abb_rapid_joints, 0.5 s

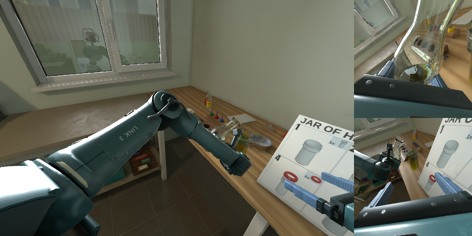R joints 16 41 -12 132 -126 60 3, 468 -143 182, 69 61 -40, 66 -75 0, 110. L joints 96 4 -132 80 -142 95 89, 622 157 105, 74 63 -23, 35 -65 -67, 73. Torso joints 344. Base. Head 30 30. Camera 108 45 498, 75 43 -50, 50 -87 0
T_ROB_R: MoveAbsJ [16.2,41.2,-12.5,132.3,-126.1,59.7,2.7], vmax, fine, tool0;
T_ROB_R: g_MoveTo 110.0;
T_ROB_L: MoveAbsJ [95.7,4.3,-131.6,79.7,-142.1,95.3,88.7], vmax, fine, tool0;
T_ROB_L: g_MoveTo 73.0;
Set_torso [344.5];
Set_base [0.0,0.0,0.0];
Set_head [30.0,29.9];

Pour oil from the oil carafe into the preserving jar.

T_ROB_R: MoveAbsJ [16.1,41.2,-12.4,132.4,-126.1,59.6,2.7], vmax, fine, tool0;
T_ROB_L: MoveAbsJ [93.8,9.0,-128.1,83.7,-148.0,92.6,104.6], vmax, fine, tool0;
T_ROB_L: g_MoveTo 63.1;
